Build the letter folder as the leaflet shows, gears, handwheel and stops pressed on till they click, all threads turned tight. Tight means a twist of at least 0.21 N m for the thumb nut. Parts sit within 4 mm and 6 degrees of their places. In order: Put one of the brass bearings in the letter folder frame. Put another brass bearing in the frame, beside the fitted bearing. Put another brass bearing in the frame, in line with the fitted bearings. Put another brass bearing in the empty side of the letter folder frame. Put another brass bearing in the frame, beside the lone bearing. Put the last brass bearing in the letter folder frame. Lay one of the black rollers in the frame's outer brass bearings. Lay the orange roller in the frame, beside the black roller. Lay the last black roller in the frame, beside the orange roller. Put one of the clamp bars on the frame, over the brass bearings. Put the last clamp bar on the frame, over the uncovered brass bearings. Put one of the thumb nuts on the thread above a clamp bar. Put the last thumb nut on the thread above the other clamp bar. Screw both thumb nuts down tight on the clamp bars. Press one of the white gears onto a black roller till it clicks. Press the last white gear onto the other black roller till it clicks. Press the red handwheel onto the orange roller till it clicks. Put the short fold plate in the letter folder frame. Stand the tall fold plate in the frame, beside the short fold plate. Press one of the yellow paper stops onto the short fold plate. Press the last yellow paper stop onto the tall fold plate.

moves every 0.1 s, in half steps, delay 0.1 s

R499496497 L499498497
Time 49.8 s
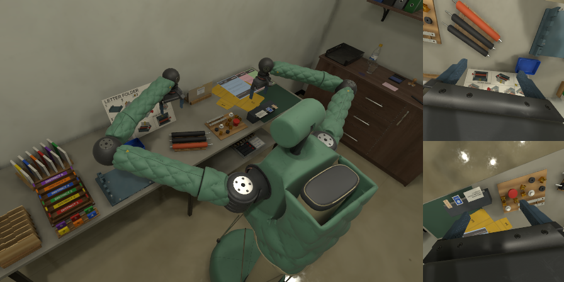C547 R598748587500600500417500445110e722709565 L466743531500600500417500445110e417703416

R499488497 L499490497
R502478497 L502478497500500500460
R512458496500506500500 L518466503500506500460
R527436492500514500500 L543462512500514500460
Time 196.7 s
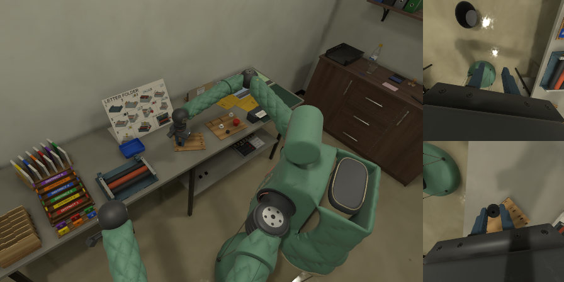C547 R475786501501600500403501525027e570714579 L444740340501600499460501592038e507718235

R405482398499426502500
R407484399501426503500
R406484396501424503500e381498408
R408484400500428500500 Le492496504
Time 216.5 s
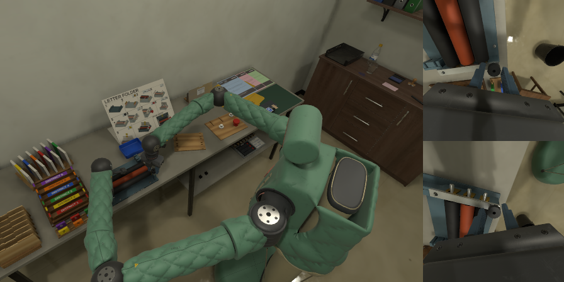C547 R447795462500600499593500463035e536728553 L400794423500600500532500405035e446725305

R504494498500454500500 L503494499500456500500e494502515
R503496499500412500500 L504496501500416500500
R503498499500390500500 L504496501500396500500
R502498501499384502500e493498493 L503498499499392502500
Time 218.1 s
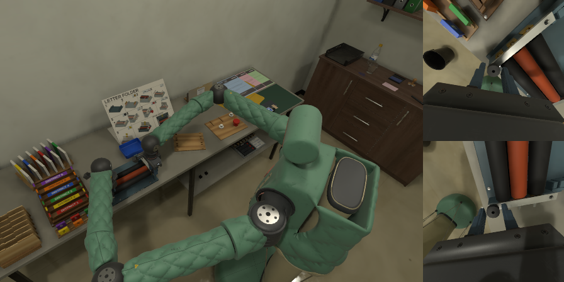C547 R447794462500600499421501561035e535723552 L400794423500600499511501599035e446727305

R502498501501382503500 L502496501500390500500
R504496501501384503500 L502494501502390501500
R503496499499386502500e493500493 L503496499499392502500e495508514
R503496499500386500500 L503496499499398502500
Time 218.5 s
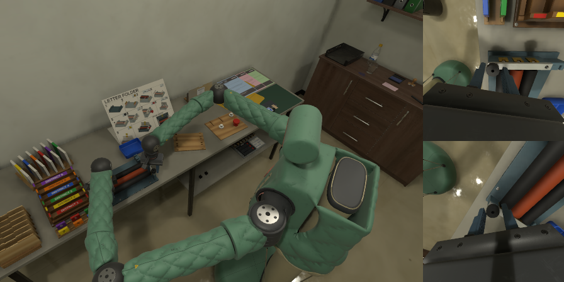C547 R447794462500600499404500472035e535722553 L400794423500600499431500572035e446728305

R502496501502384501500 L504496501500434500500
R502498501501384503500 L503496499
R503498502499384502500 L502496501500496500500
R504496501500384500500
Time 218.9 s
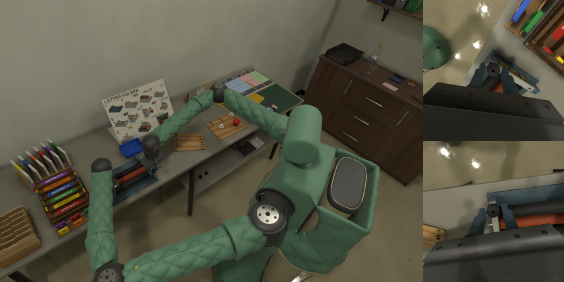C547 R447795462500600499446499416035e535721553 L400794423500600500413500549035e446728305

R503496499500384500500
R503496499499392502500
R502498501499428502500e493500493
hold
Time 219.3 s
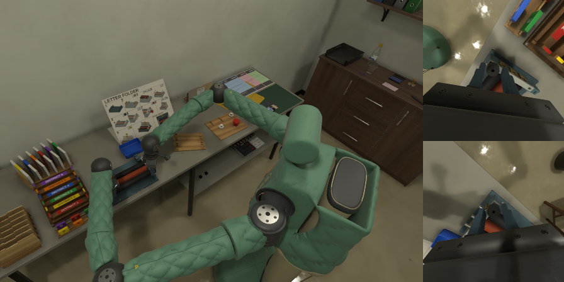C547 R447794462500600498521499402035e535721552 L400794423500600499413500549035e446728305

R503496499
R504496501500500500465 L503496499500500500465
hold
hold
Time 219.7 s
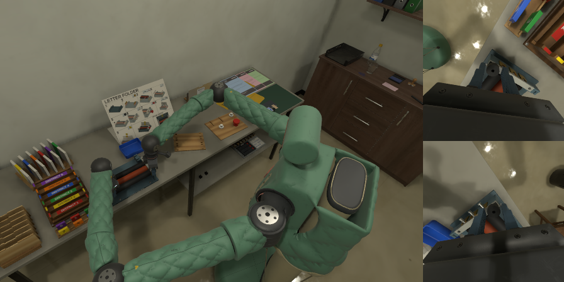C547 R447794462500600499526499403028e535720552 L400794423500600499413501549027e446728305

hold
R502498501500508500500 L502496501500508500500
R502498501500546500500 L502496501500544500500e494496515
R502498501501588498500 L502496501500586500500
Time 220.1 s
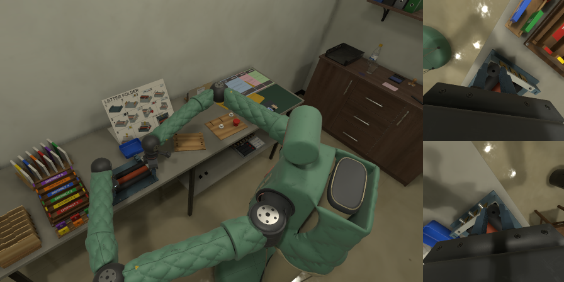C547 R447794462500600499521499402026e535720552 L400794423500600499415501553027e446728305

R502498501501610498500 L502496501500608500500
R502498501501616498500 L502496501500612500500
R502498501500618500500 L502496501500614500500e494502515
R502498501500616500500 L502496501500612500500
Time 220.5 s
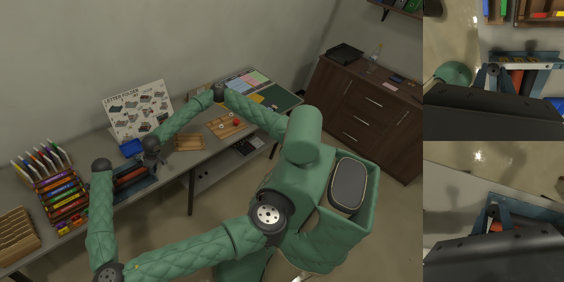C547 R447794462500600499447499415026e535721552 L400794423500600499474501596027e446727305

R502498501501616498500 L502496501500614500500
R502498501499616497500 L502496501500614500500e494502515
R502498501498616499500 L502496501500614500500
R502498501500616500500 L502496501498614499500
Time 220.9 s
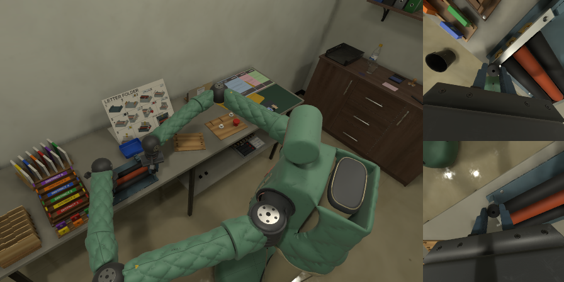C547 R447794462500600499402500481026e535722553 L400794423499600499551501586027e446726305

R502498501501618498500 L502496501498614499500e494502515
R502498501499616497500 L502496501500612500500
R502498501499616497500 L502496501501614498500
R502498501499616497500 L502496501501614498500e493496517
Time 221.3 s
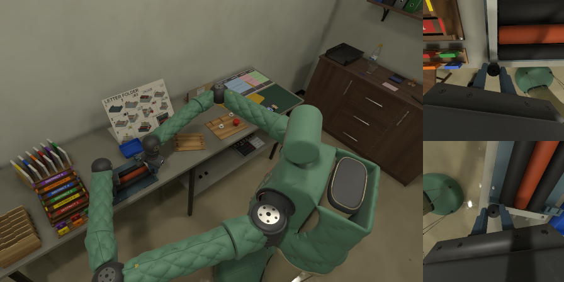C547 R448794462500600499420500560026e535723553 L400794423499600499597501523027e446726305

R501496503499616497500e495508494 L502496501500614500500
R501496503499616497500 L502496501500612500500
R501496503499618497500 L502496501498614499500
R501496503498616499500 L502496501498612499500
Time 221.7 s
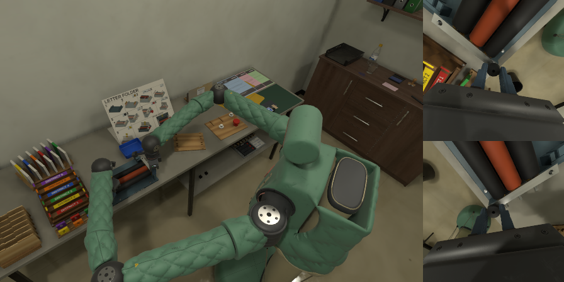C547 R448794462500600499489501599026e535724552 L400794423499600500584500446027e446725305

R501496503500616500500 L502496501498614499500
R501496503500618500500 L502496501498614499500e494502515
R501496503500618500500 L502496501498614499500
R501496503498616499500e495508494 L502496501498612499500
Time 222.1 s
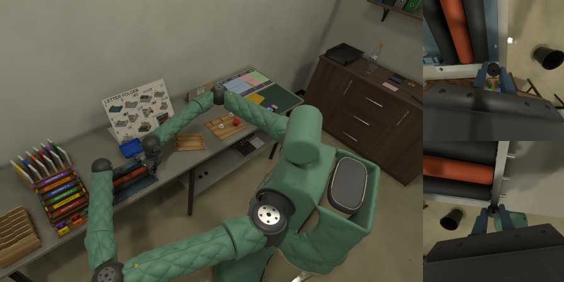C547 R448795462500600499566501575026e535726553 L400794423499600500519500402027e446724305

R501496503498614499500 L502496501498610499500
R501496503499618497500 L502496501498614499500e494500515
R501496503501614498500 L502496501498612499500
R501496503501610498500 L502496501498608499500
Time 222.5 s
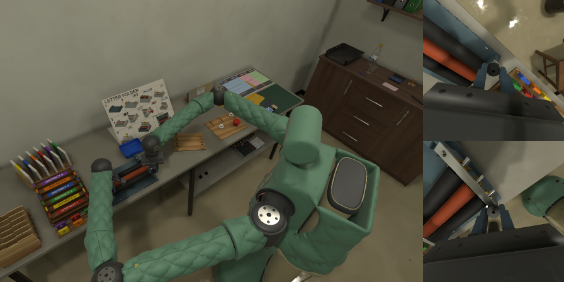C547 R447795462500600499600500503026e535726553 L400794423500600500443500418027e446724305

R501496503501572498500 L502494501500570500500
hold
hold
hold
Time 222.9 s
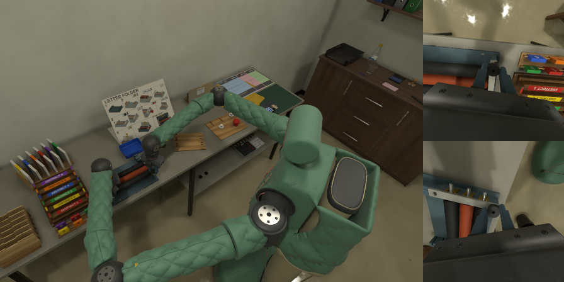C547 R447795462500600499593500462026e536727553 L400794423500600500415500447027e446724305

R501496503500500500510 L502494501499500502510
R501496503500500500509 L502494501499500502508
hold
hold
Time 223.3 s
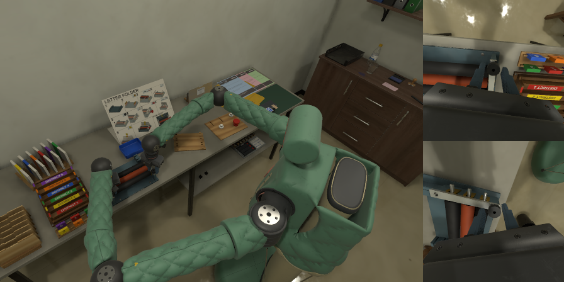C547 R447795462500600499592500462035e536727553 L400794423500600499415499448035e446724306

R504496498500474500500 L504498501500474500500e495504514
R506496499500430500500 L504496501500432500500
R504496501502398501500 L503496499502402501500
R503498502501386503500 L503498499502388501500e496506509
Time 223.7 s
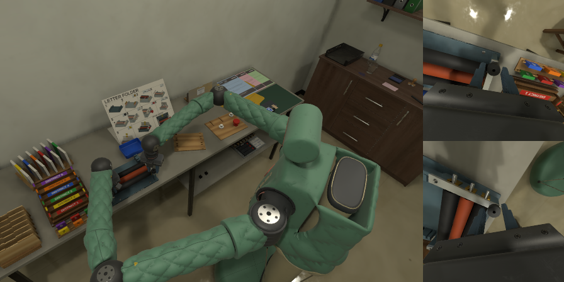C547 R447795462500600499600500502035e535726553 L400794423500600499442499418035e446724305

R502496501499386502500 L502496501500388500500
R502498501500384500500 L503494502499388502500
R503494499501384503500 L503494502499388502500
R503496499501386503500e493494493 L503498499500388500500
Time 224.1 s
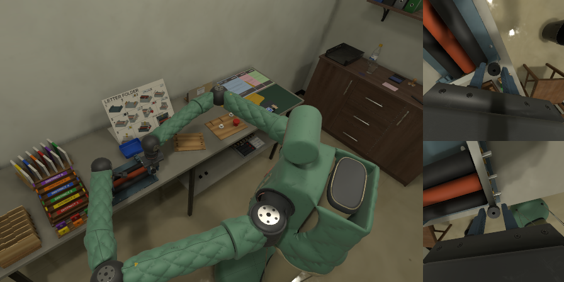C547 R447795462500600499558501582035e535725553 L400794423500600499529499404035e446724305

R503496499499384502500 L503498499500386500500
R503496499500386500500 L503496499502388501500e495508514
R504500501500386500500 L503496499501390503500
R502496501499386502500 L502496501499390502500
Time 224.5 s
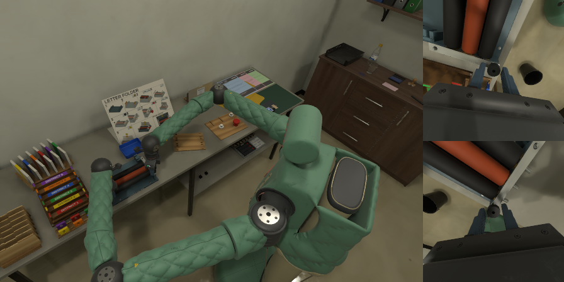C547 R447794462501600499490501599035e535723552 L400794423500600500584500445035e446725305

R502498501499384502500 L503496502500388500500e494506515
R502498501501386503500 L503496502500390500500
R503498499501384503500 L503496499499388502500
R503496499499386502500 L503496499499388502500
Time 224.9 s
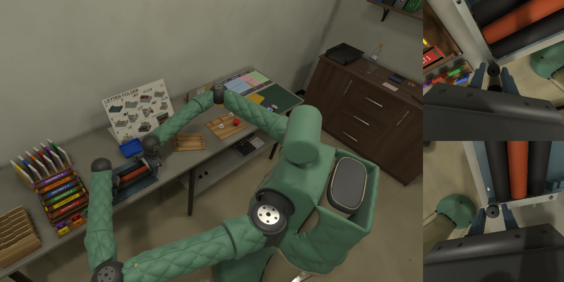C547 R447795462500600499420500560035e535723552 L400794423500600499597500522035e446725305

R504496501499386502500e493500493 L503496499501388503500e495508514
R503496502499384502500 L502496501502386501500
R502496501502386501500 L502496501502388501500
R502496501502384501500 L503498499500386500500
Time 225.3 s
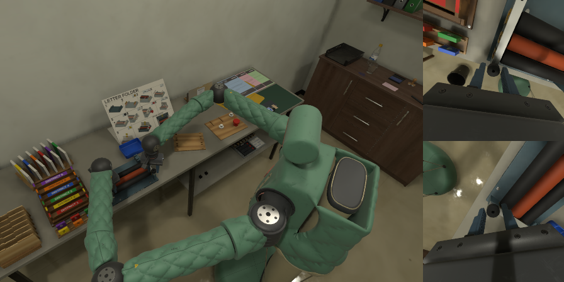C547 R447795462500600499404500472035e535722552 L400794423500600500543500590035e446726305

R503496499499384502500 L503496499499388502500e495508514
R503496502499386502500 L504496501499390502500
R504498501499384502500 L503494502500388500500
R503498499502384501500 L503496502500386500500e495510514
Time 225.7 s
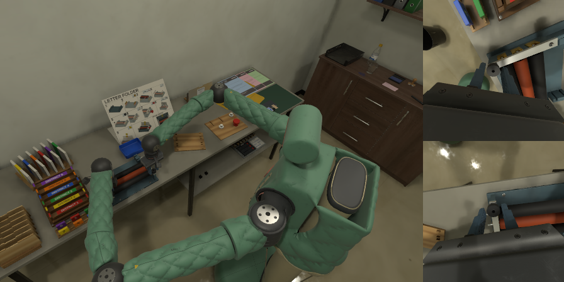C547 R447795462500600499454499411035e535721553 L400794423500600500466500594035e446728305

R501498498502384501500 L502496501500386500500
R503496499500382500500 L503496499499386502500
R503496502499410502500 L503496499499412502500e495508514
R503496502499454502500 L504496501500456500500
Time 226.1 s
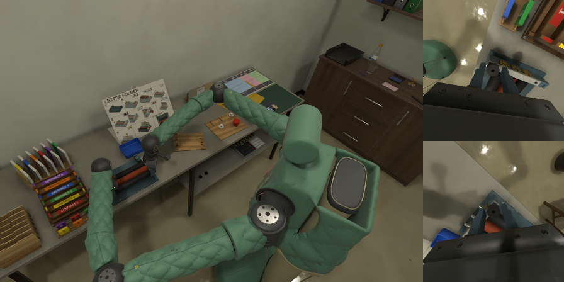C547 R447794462500600499519499402035e535721552 L400794423500600499416500554035e446728305

hold
hold
R501498498500502500465 L502498501500500500465
hold
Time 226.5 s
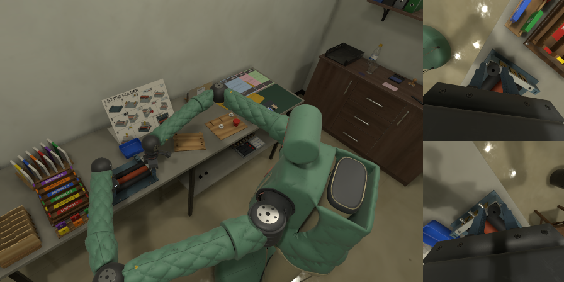C547 R447795462500600499525499403035e535721552 L400794423500600500413500549031e446728305

hold
R503496502
hold
hold
R503496502500524500500 L500496500499524502500
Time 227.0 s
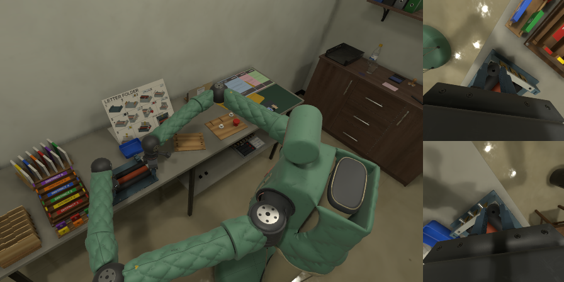C547 R447795462500600499524499403027e535721552 L401794423500600499413501550027e446728305

R503496502500568500500e493500493 L500496500500568500500
R503496502501602498500 L500496500500600500500e496496509
R503496502499616497500 L500496500500612500500
R503496502499616497500 L500496500500612500500
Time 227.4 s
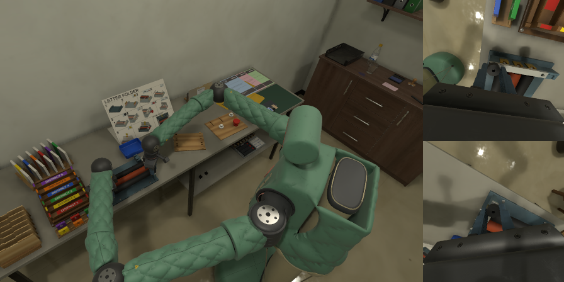C547 R447795462500600499464499407027e535720552 L401794423500600499455501590027e446727305

R503496502501614498500 L500496500500612500500
R502496501500614500500 L500496500500612500500
R502496501500616500500 L501496503500614500500e494500515
R502496501499616497500 L501496503500616500500
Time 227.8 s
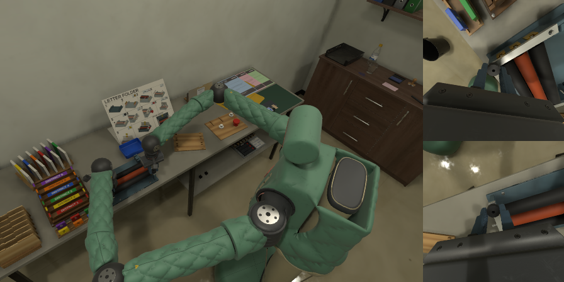C547 R447795462500600499407499462027e535721553 L401794423500600499532501595027e446727305

R502496501499616497500 L501496503500616500500
R502496501499616497500 L501496503500616500500e494502515
R500496500501614498500 L501496503500612500500
R500496500501614498500 L501496503500612500500
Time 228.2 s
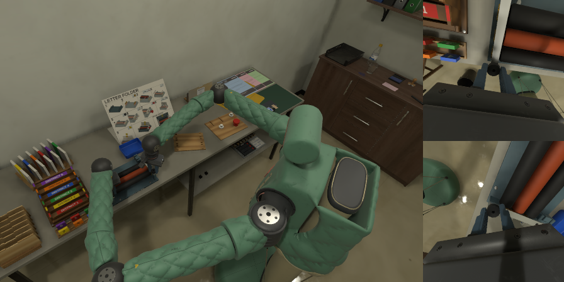C547 R448795462500600499414500551027e535723553 L400794423500600499594501533027e446726305

R500496500499618497500 L501496503501616498500e494502515
R500496500498616499500 L501496503501614498500
R500496500498616499500e495508494 L502496504501614498500
R499496502498614499500 L502496504501614498500
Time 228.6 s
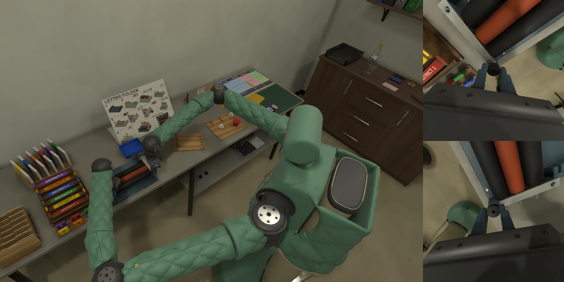C547 R448795462500600499480501598027e535724553 L400794423499600499589500455027e446725305

R499496502498616499500 L502496504501616498500e494500515
R499496502498614499500 L503496502499612497500
R499496502500616500500 L503496502498612499500
R499496502500618500500 L503496502498616499500
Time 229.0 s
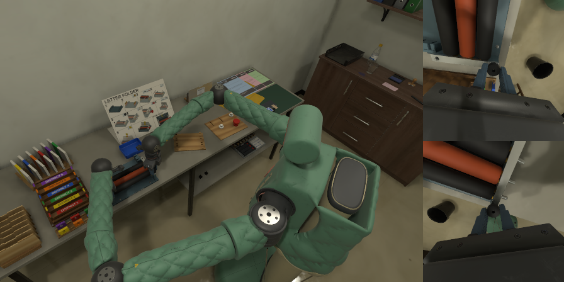C547 R448795461500600499549501587027e535725553 L400794423499600500540500408027e446725305

R499496502500618500500 L503496502498616499500e493496517
R501496503500616500500e495508494 L503496502498616499500
R501496503500618500500 L503494502498616499500
R501494503499616497500 L502494501498614499500
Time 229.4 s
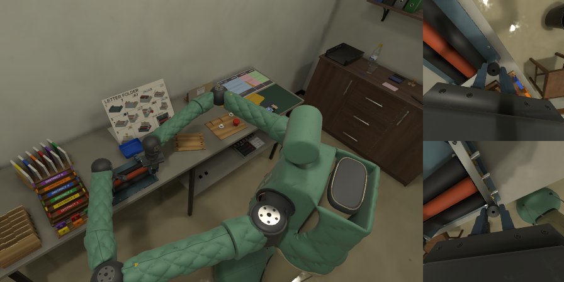C547 R448795461500600499597501523027e535726553 L400794423500600500461500408027e446723305

R501494503499616497500 L502494501498614499500
R501494503501590498500 L502494501498588499500
R502494504501546498500 L502494501500544500500
hold
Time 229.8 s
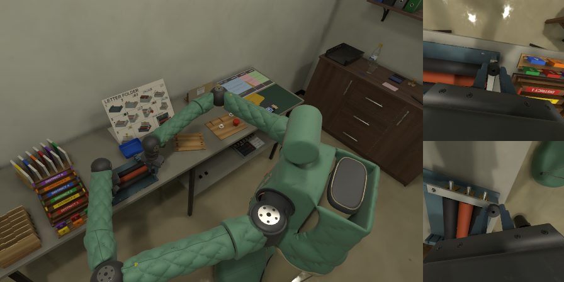C547 R447795461500600499592500462027e536727553 L400794423500600499415500447027e446724306

hold
R502494504501500498510 L502494501500500500510
R502494504501500498509 L502494501500500500508
hold
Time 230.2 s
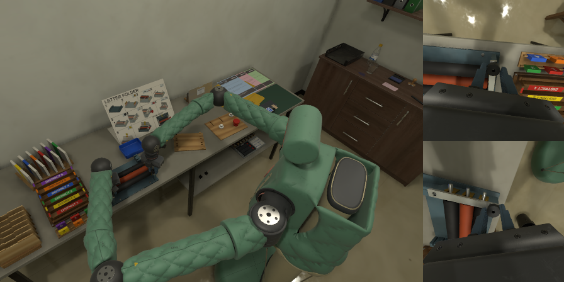C547 R447794462500600499592500461036e536727553 L400794423500600499415500448035e446724306

hold
R503498499500492500500 L503498499499492502500
R503498499500454500500 L503498499499454502500
R503498499499412502500 L503496499502414501500e495506514
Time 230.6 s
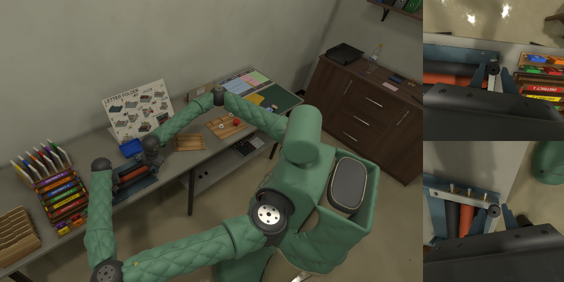C547 R447794462500600499596499473036e535727553 L400794423500600499422499437035e446724306

R503498499499390502500 L503496499502392501500
R503496499501386503500 L503496499500390500500
R503498499501384503500 L504498501500388500500e494510515
R502496501501382503500 L502494501499386502500
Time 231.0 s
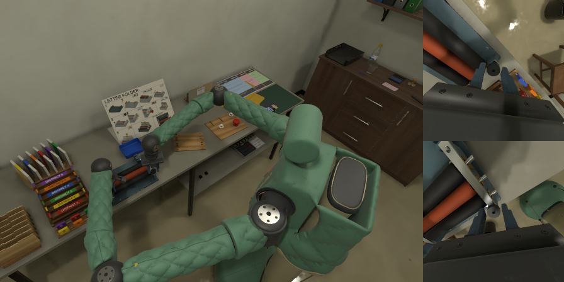C547 R447795462500600499586501551036e535726553 L400794423500600500489500401035e446724305

R503496502500386500500e491496492 L502494501499390502500
R503494499500386500500 L503494502500390500500
R503496499499386502500 L504496501502388501500e495508514
R503498499501386503500 L503496499501388503500
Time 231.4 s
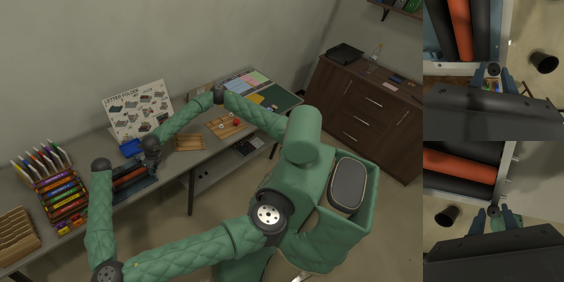C547 R447794462501600499521501598036e535724552 L400794423500600500564499423035e446725305

R503498502501386503500 L503496499499390502500
R502498501499382502500 L503498499500386500500e494506515
R502496501499384502500 L502498501500386500500
R503496499499384502500 L502496501499386502500
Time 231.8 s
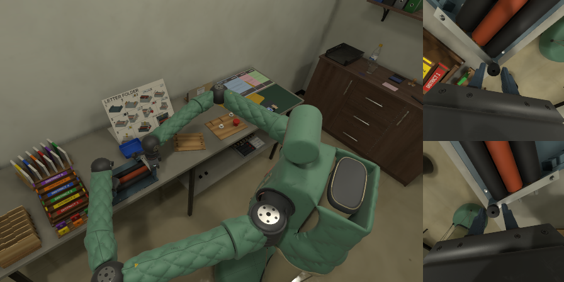C547 R447794462500600499435501576036e535723553 L400794423500600499600500502035e446725305

R504496501501386503500 L504494501499388502500
R503496502502384501500 L504496501501388503500
R502496501502384501500e491498492 L503496499502388501500e495506514
R503498499500382500500 L502496501500386500500
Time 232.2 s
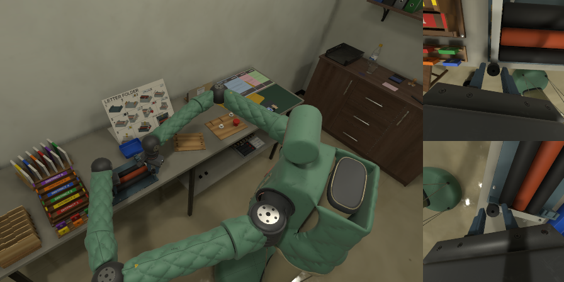C547 R447794462500600499401500514036e535722552 L400794423500600499575500566035e446726305

R503496499499384502500 L502496501500388500500
R502496501499386502500 L503498502499388502500
R502496501499386502500 L503496499499390502500
R503498499500382500500 L503496499499386502500e495508514
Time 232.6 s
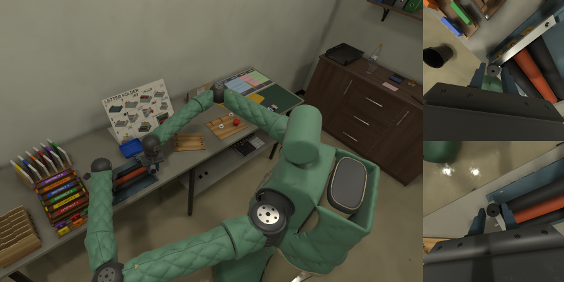C547 R447794462500600499423499436036e535722552 L400794423500600499505501600035e446727305

R504498501502384501500 L503496499500388500500
R503496499501384503500 L503496502502386501500
R502496501499384502500e493500493 L503498499499388502500e495508514
R502496501500390500500 L503496499499394502500
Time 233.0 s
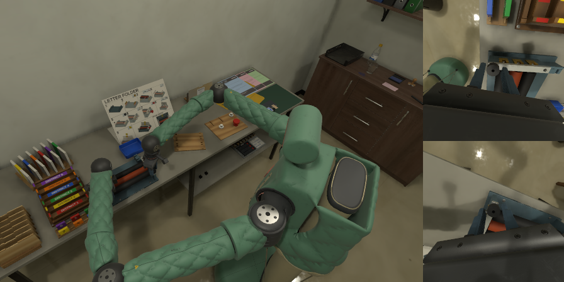C547 R447794462500600499504499400036e535721552 L400794423500600499425500567035e446728305

R503496502500430500500 L503494502500432500500
R504498501 L503496502500472500500
hold
R503498499500500500465 L503496499500500500465
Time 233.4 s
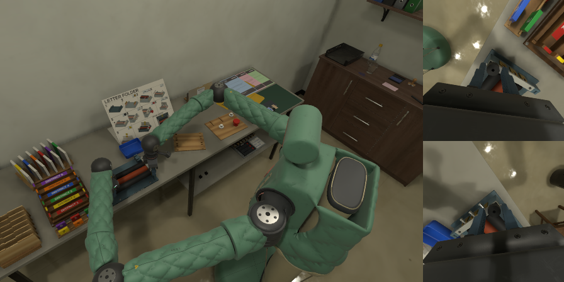C547 R447794462500600499525499403036e535720552 L400794423500600499413500549035e446728305

hold
hold
hold
hold
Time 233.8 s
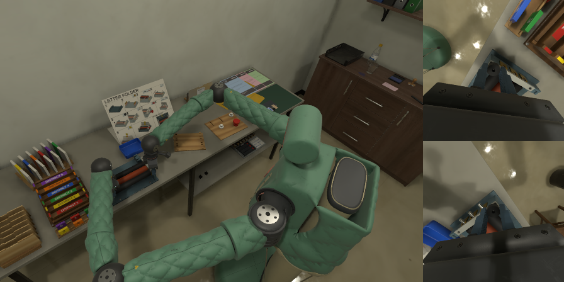C547 R447795462501600499525499403027e535720552 L400794423500600499413500549026e446728305

hold
R502496501502508501500 L502498501500508500500
R502496501500546500500 L502498501500544500500
R502496501500588500500 L502498501500586500500
R502496501500610500500 L502498501500608500500e494500515
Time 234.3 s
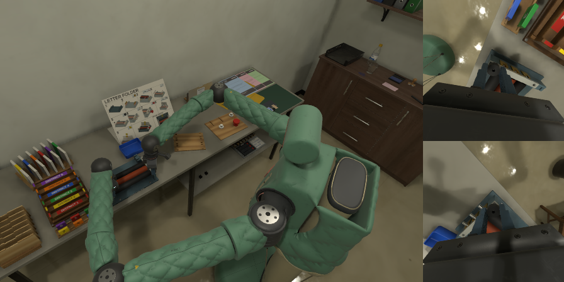C547 R447795462500600499495499400027e535721552 L400794423500600499431501572026e446728305

R502496501501616498500 L502498501500614500500
R502496501501616498500 L502498501500614500500
R502496501501616498500 L502496501500614500500e494502515
R502496501501618498500 L502496501500616500500
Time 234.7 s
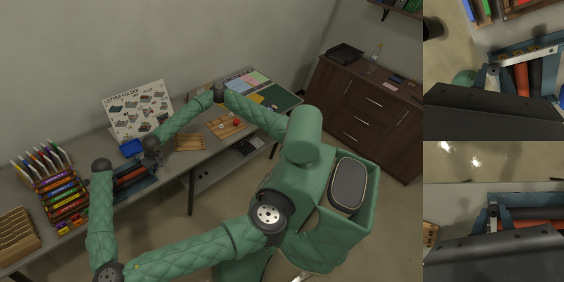C547 R447795462500600499417499444027e535722552 L400794423500600499514501599026e446727305

R502496501501614498500e495506494 L502496501500612500500
R502496501501616498500 L502496501500616500500
R502496501499618497500 L502496501498616499500e493496517
R502496501499614497500 L502496501498612499500
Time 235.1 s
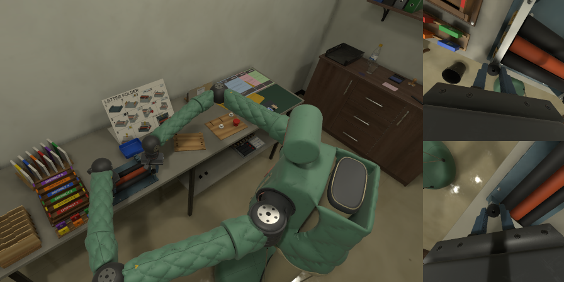C547 R448795462500600499401500513027e535722553 L400794423500600499575501566026e446726305

R502496501499616497500e493506493 L501496503500614500500
R502496501499616497500 L502496501500612500500e494502515
R500496500499618497500 L502496501501614498500
R500496500499614497500 L502496501501612498500
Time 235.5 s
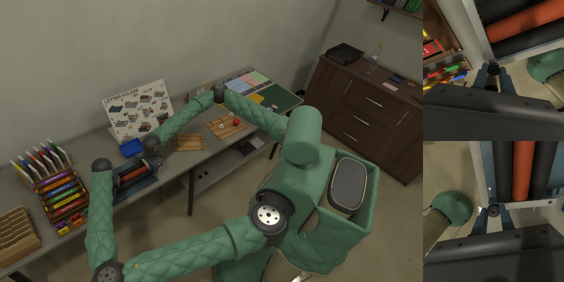C547 R448795462500600499452501588027e535722552 L400794423500600499598500481026e446725305

R500496500498614499500 L502496501501610498500
R499494502498614499500 L502496501498610499500e494500515
R501494503498616499500 L502496501498612499500
R501494503498616499500 L502496501498612499500
